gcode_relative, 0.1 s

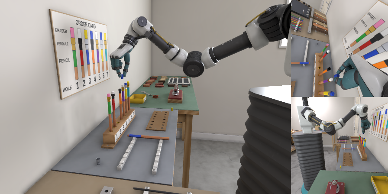R 543 -443 1135, 0 -2 -100, 85 52 -1, 2, tips 15 34 125, 16 58 126, 7 44 71, -10 40 63, -22 39 57. Base. Camera 612 414 1254, -20 -95 -26, -98 21 -1

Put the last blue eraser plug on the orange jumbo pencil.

G91 G1 X4.5 Y8.7 Z-4.8 A0.5 B0.0 C1.4 S0.0
